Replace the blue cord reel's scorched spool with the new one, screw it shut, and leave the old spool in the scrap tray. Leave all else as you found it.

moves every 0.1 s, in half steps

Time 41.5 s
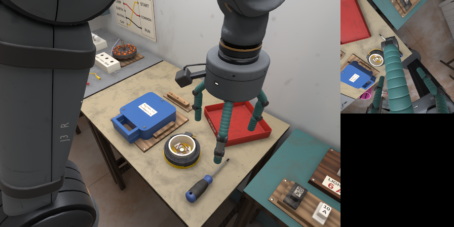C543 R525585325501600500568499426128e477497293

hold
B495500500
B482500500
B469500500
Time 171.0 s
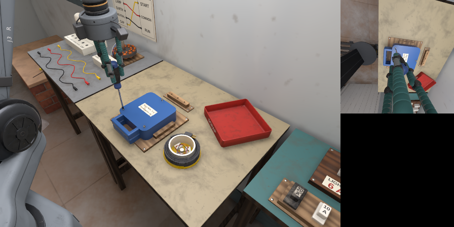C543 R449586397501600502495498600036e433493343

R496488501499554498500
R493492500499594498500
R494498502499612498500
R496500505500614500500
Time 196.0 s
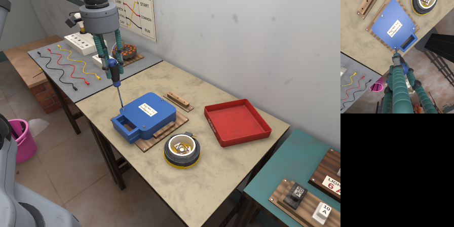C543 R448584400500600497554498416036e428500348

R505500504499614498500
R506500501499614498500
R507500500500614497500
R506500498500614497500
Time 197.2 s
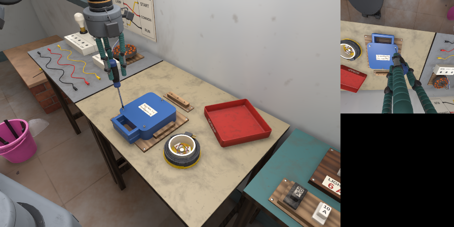C543 R450585399498600501400498498036e426507346

R500508500
hold
hold
hold
hold
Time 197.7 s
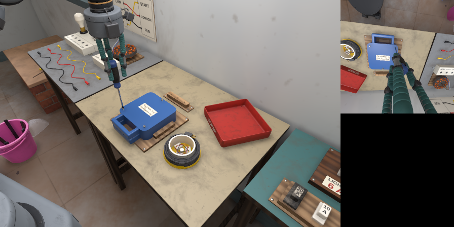C543 R450586399498600501400498498036e426507346

hold
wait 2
R500506503500456500500
R499506506500410500500
R498506507500392500500
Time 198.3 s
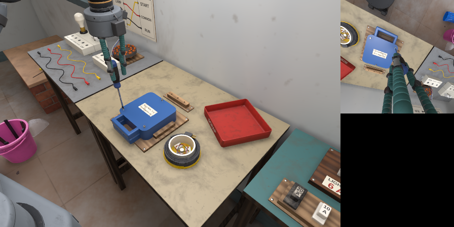C543 R450586399498600500409498458036e427506347

R498506504501392502500
R497506502501392502500
R495506504501394502500
R495506504500392500500e498500507
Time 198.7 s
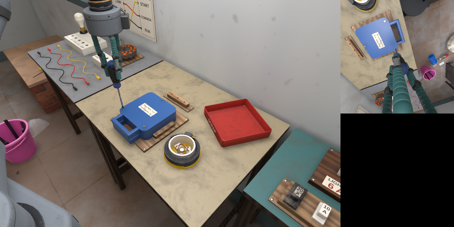C543 R449586400498600498466498406036e428504348

R494506502501392502500
R494506499503392500500
R494506499501392502500
R494506499500392500500
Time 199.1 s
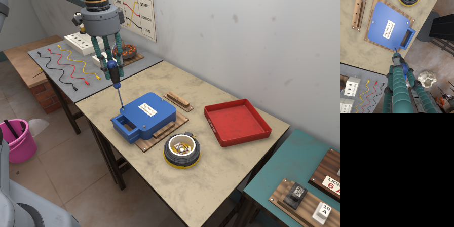C543 R448586400500600498544498410036e427502348

R496506498500392500500
R496506495501392502500
R498506497501394502500
R498506497498390501500
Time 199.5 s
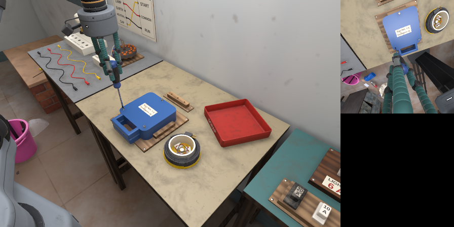C543 R447586399502600499595498469036e427499347

R499506496498392501500
R501506494501392502500e499494491
R502506493501392502500
R501506494500392500500
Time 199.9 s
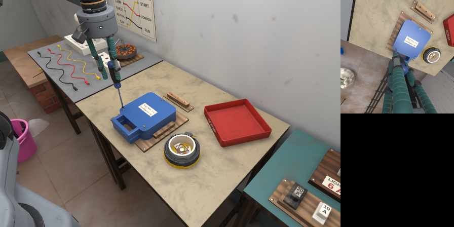C543 R447586398502600501589498546036e427497345

R502506496500392500500
R505504496498392501500
R506504498498392501500
R506504498500392500500
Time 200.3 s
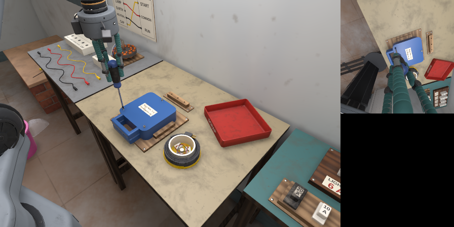C543 R448586397502600501529498596036e429495344

R506504498501400502500
R503504498500436500500
hold
hold
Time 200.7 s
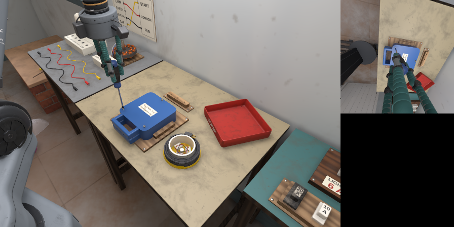C543 R449586397501600502491498600036e431494343

R500504500
hold
hold
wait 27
R500502500
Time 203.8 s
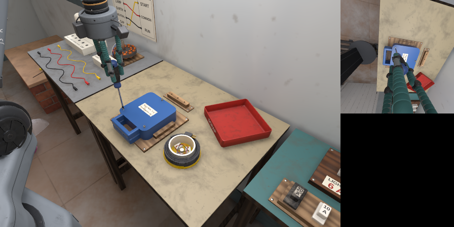C543 R449586397501600502491498600036e431494343

R500490500500506500500
R500476500500518500500
R504464495500540500500
R515460487503562500500
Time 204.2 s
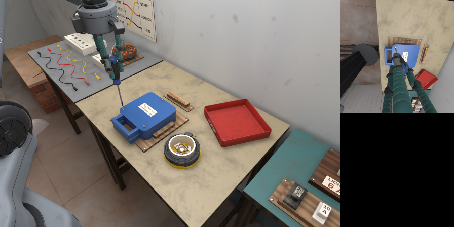C543 R449581397501600502507498600036e431493342

R538476465509576499500
R564494438516584495500e488474432
R578504423520590497500e486476423
R582504418523594501500e490478428
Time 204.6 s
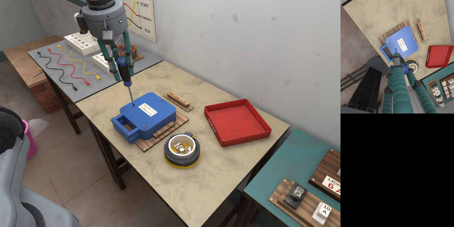C543 R461579385506599512563487576036e429488329

R587504419525596504500
R585504420526596508500
R586504418528594512500
R586504418529594513500
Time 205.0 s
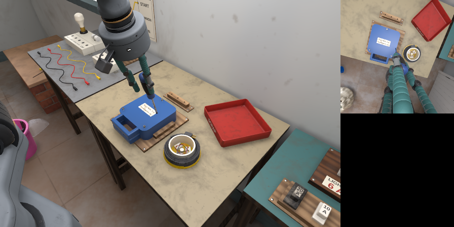C543 R480580368514595527598483512036e429484316

R586506418532592516500
R583510420535590521500
R578518423541586522500
R572528423546584523500
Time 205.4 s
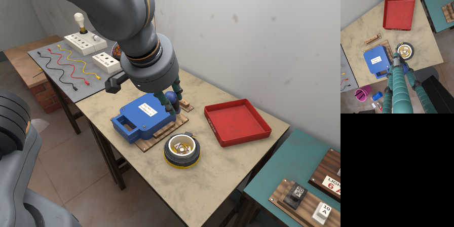C543 R498583351522589541584505445036e435484310

R559542428553578526500
R548554433559572524500e596534445
R538564440561562522500
R524570445559550519500
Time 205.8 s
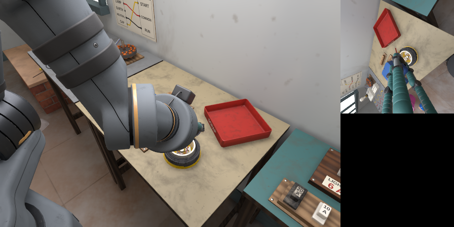C543 R508594336533571562542548423036e456491298

R516572454559540516500
R508576460559534516500
R502580462559528516500
R498580464559522519500e560678358
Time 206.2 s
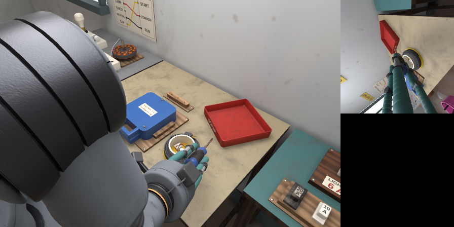C543 R511611327545543578515583446036e478521269

R498578467559516519500e544686359
R500578470556512519500
R499574481543508515500
R495566494528504512500e505628439
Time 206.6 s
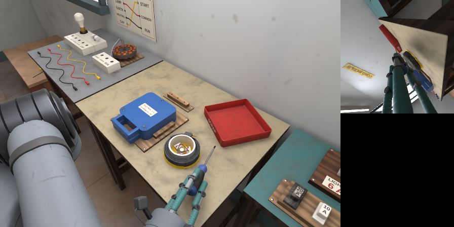C543 R511627320548515586500599483036e482560246

R497556500516504508500
R503544498509502506500
R497526502
R497508502500500503500
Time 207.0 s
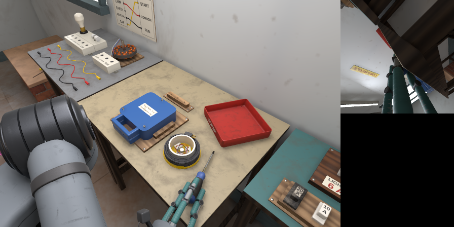C543 R511637320549509587496600492036e483575240

hold
R502498499500500500500
hold
hold
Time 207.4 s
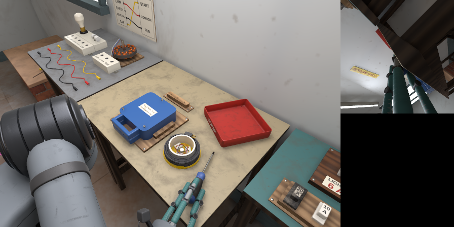C543 R511637320549509587495600492036e483574240

hold
R500500500500500500510
R500498500500500500508
R500496500500500500517
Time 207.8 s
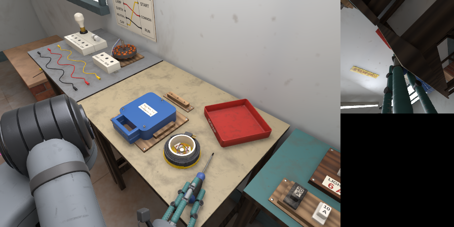C543 R511637320549510587495600492041e483574240

R500494500
R500494500
hold
hold
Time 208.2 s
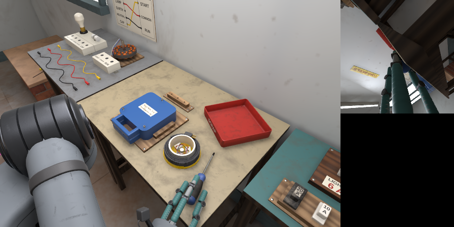C543 R511636320549510587495600492054e483573240

hold
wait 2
R500476500
R501450502497500500496
R504426505485498496500
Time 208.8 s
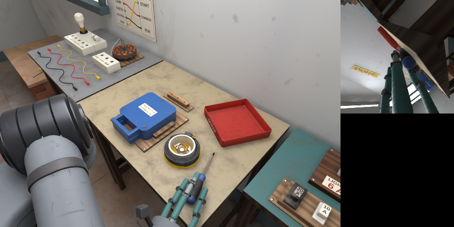C543 R511630320549510586495599491053e484567240

R504412512473496490500
R504422526454490477500
R505442538437482464500
R505458541429474460500e484338645
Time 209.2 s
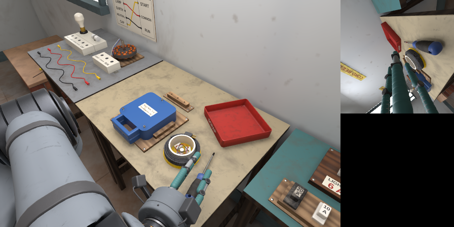C543 R512614325546532583513590458050e487534254

R505466541430470462500e449352661
R505462541431464463497e428368659
R507462540434458467500e412388641
R505464541433452469500e410404625
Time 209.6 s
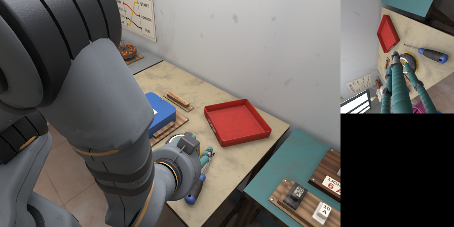C543 R513607334538561569549551429047e472505288

R497466544434448471500
R487474544438442476500
R479478545439438480500
R467486546447438484500
